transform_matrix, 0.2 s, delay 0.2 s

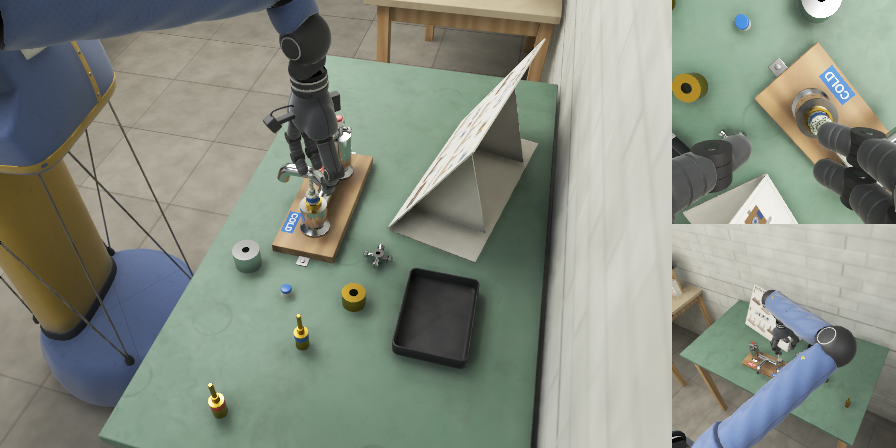R 765 -207 199, 2 0 -100, -64 77 -1, 48, tips 0 -36 176, 15 34 178, -15 34 178. Base. Camera 977 -978 894, -16 68 -72, 98 20 -3
matrix: -0.768 -0.641 0.018 0.765 -0.641 0.768 -0.003 -0.207 -0.012 -0.014 -1.000 0.199; gripper: 0.048; thumb: 0.000 -0.036 0.176; index: 0.015 0.034 0.178; middle: -0.015 0.034 0.178
base: 0.000 0.000 0.000

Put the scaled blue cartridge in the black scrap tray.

matrix: -0.768 -0.641 0.007 0.745 -0.641 0.768 0.002 -0.177 -0.007 -0.003 -1.000 0.158
